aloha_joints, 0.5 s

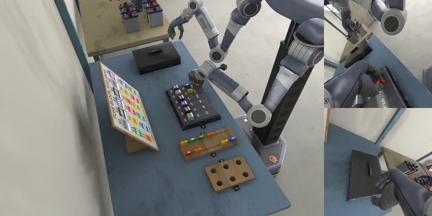R joints 19 27 29 117 -3 -105 -17, 383 -450 167, 0 1 -100, 83 -56 0, 30, tips 15 25 124, 21 69 125, 4 69 125, -12 70 122, -28 72 109. L joints 16 45 -71 92 62 -71 -31, 383 -91 77, 0 -2 -100, 2 100 -2, 4, tips 15 -38 124, 24 -58 125, 5 -56 125, -10 -43 56, -22 -42 51. Torso joints 589. Base. Camera 785 795 993, -13 -65 -75, -95 29 -8
[0.278, 0.778, -1.233, 1.599, 1.087, -1.246, -0.542, 0.04, 0.015, -0.038, 0.124, 0.024, -0.058, 0.125, 0.005, -0.056, 0.125, -0.010, -0.043, 0.056, -0.022, -0.042, 0.051, 0.328, 0.467, 0.509, 2.047, -0.059, -1.832, -0.297, 0.31, 0.015, 0.025, 0.124, 0.021, 0.069, 0.125, 0.004, 0.069, 0.125, -0.012, 0.070, 0.122, -0.028, 0.072, 0.109, 0.589, 0.000, 0.000, 0.000]

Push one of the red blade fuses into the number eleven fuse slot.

[0.281, 0.764, -1.240, 1.580, 1.087, -1.233, -0.571, 0.00, 0.016, -0.058, 0.116, 0.022, -0.049, 0.121, 0.005, -0.046, 0.120, -0.011, -0.042, 0.056, -0.022, -0.042, 0.051, 0.329, 0.467, 0.509, 2.047, -0.059, -1.833, -0.297, 0.32, 0.015, 0.024, 0.124, 0.021, 0.070, 0.126, 0.004, 0.070, 0.125, -0.012, 0.070, 0.122, -0.028, 0.072, 0.109, 0.589, 0.000, 0.000, 0.000]
